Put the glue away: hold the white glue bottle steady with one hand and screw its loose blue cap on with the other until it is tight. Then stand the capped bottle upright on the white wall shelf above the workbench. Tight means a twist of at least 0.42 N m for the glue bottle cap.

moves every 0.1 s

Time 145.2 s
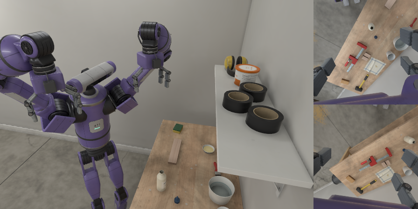C530 R412597402500600500585500553128e342572432 L493597458500600500585500553128e506576531

R500500500500500500468 L500500500500500500460
R505507502500502498500e497504495 L502502499500497500460
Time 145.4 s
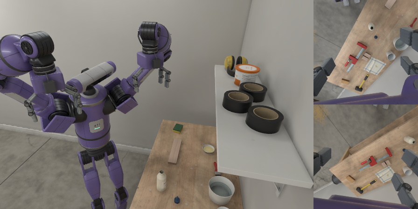C530 R412597402500600500585500552128e342572432 L493597458500600500585500553128e506576531

R513517504500506495500e492512488 L505504497500493500460
R521527505501510491500e490518482 L508507494500489500500
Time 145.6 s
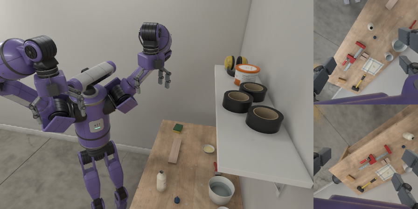C530 R416602403505600499588496547126e340574429 L494598458500600500581500559118e506576531

R527534506501513489500e488522480 L510510492500486500460
R530535507502514488500e488522481 L511512492500484500460
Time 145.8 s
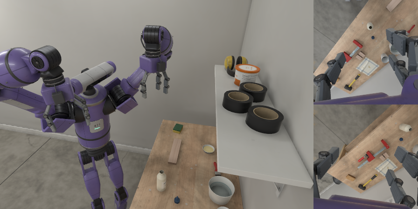C530 R422610405513599499592488538097e338579425 L497601456500600500574500568087e506577531

R530535508502514487500e489519485 L512515493500484500468
R530535509503514486500 L512517494500484500500
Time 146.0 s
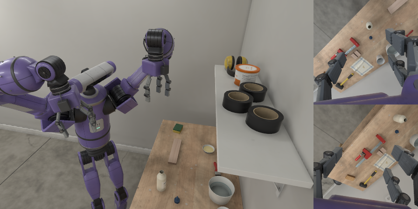C530 R428618407522597499594479527096e336582422 L499604454500600500565500576086e507577531

R530535509504514487500 L511519494500484500500
R529534508504514487500 L511521492500484500500
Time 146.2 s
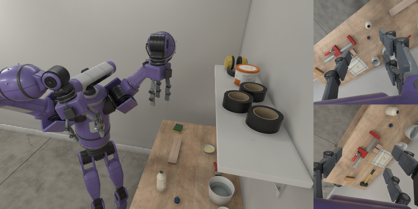C530 R435625409531595499594470516096e334585420 L502608453500600500555500584058e508579531

R529534508505514487500 L512524492500484500500
R529534508505513487500e495507496 L512526492500483500500
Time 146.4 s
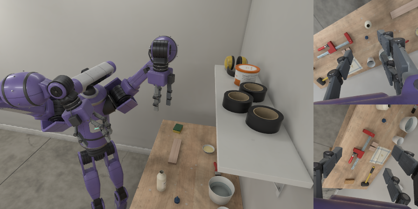C530 R441633410540592499592460505096e333587418 L504614451500600500544500590058e510580530

R528533509506513487500e498505497 L512527493499483500500e504504502
R527533510507513487500e500505496 L511529493499484500500e508508500
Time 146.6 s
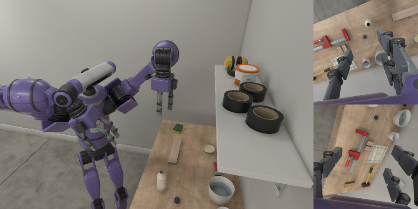C530 R447640412548588498588452494096e333588418 L507620450500600500531500595058e511581531

R526533510507513487500 L511531493500484500500e512513498
R526533509507513487500 L512535492500484500500
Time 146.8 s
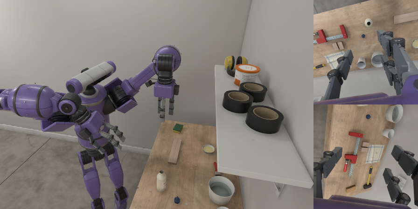C530 R453647415556583498582445483096e334589417 L509627448500600500519500598058e513584530

R526534509508512488500 L512537492500484500500
R525534510509512488500 L512538493500484500500
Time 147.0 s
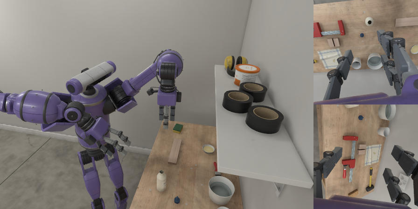C530 R459655417562578497575440472096e337589415 L512636446500600500507500600058e515586530

R523533510509512487500 L511540493500484500500
R520531511509510488500 L510539493500485500500e505507497
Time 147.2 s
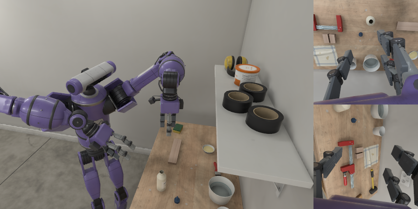C530 R463662419569572497566435461096e341588414 L515645445500600501495499600058e517589529

R517528511509508490500e520505490 L509536494499486500500e504505497
R514527511509508492500e513523477 L508534495499488499500
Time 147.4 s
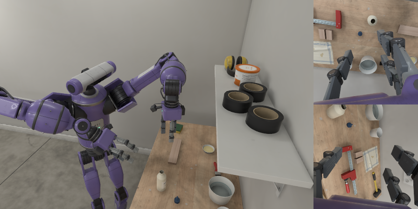C530 R467668422574568497559434453096e345589412 L517653444500600500484500599058e518590528

R514527510509508491500e509543467 L508534494500488499500e503504499
R514528510509508491500e509555464 L508537494500488500500e506509492
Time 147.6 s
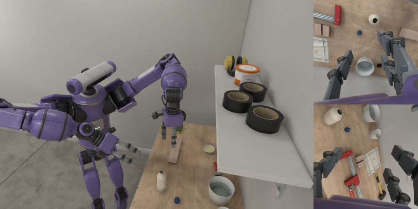C530 R470674424577563497552434445096e348598405 L518661442500600500475500597058e519591527

R514527510509508490500e509560467 L509537493500488500500e511517493
R515531513511508489500e511566470 L510542494500487500500
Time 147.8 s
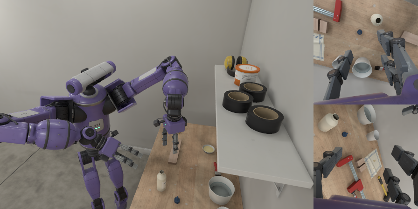C530 R473680427582558497543435437096e350610398 L520669441500600500466500594058e521594525

R514535516513508488500e512573474 L510546495500487500500
R513533516513508488500e511577480 L509544494499487500500
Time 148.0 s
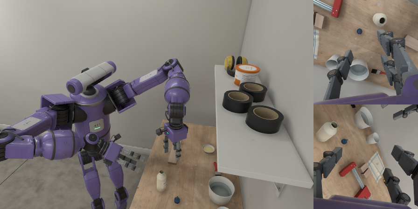C530 R476687431586551497534439429096e353625393 L523679440500600500457500590058e522597522

R510531515512507489500e506584487 L507542494499488500500
R508525513511506491500e496592497 L507535496500490500500e507514490
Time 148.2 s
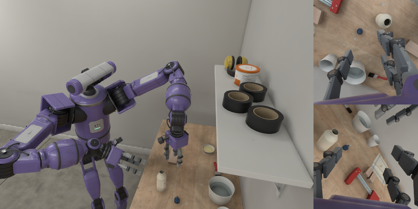C530 R478694434589545497526444422096e355643389 L524689438500600500449500586058e524600519

R506520511509504493500e489596508 L506527496500492500500e508516494
R504520510508504494500e487600519 L505526497499493500500e507515494
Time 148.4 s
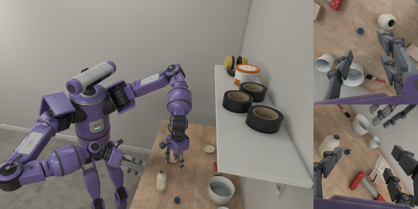C530 R479698436591541497521448417096e353663391 L525694438500600500444500583058e525603517

R504522511508504494500e487604532 L504529498500493500500
R504521511509504493500e487603547 L505528497500493500500
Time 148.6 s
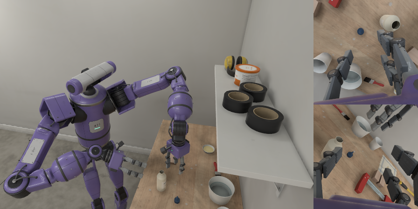C530 R480702439593537497516453413096e351685397 L526701437500600501440499580058e526606515

R504522512510504493500e488597561 L506529496500493500500
R504527514511504492500e488593577 L506535496499491500500
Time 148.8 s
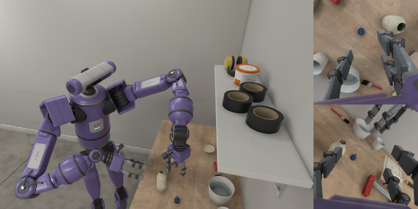C530 R481707441594533497511459409096e348706409 L528707436500600500435500576058e527609513

R504529517513505491500e489583590 L507540496499490500500
R503533518515505491500e488565590 L507543497500490500500
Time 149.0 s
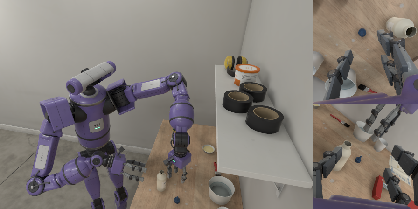C530 R482714445596527497506469405096e345724428 L529717435500600501429499570058e528612509

R503533519516505490500e489544580 L507539495500491499500
R502534519516504491500e489530570 L506533496500492499500
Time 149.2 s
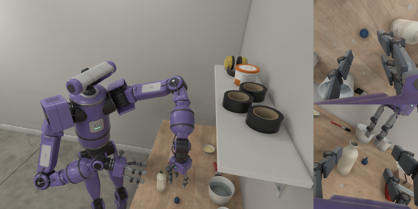C530 R482721449598521496500481402096e343734445 L531725434500600501425500566058e528616505

R501533518515503493500e492521563 L504526498499494500500e504517493
R501528515513503495500e495513551 L503515499499496500500e504513499
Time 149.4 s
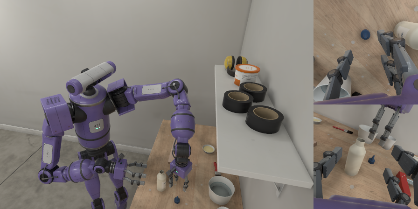C530 R482728452599517496498492400096e341739459 L532730434500600500422500562058e529620503

R501523512511502496500e497507537
R500514507507501497500e498503521 L499501499
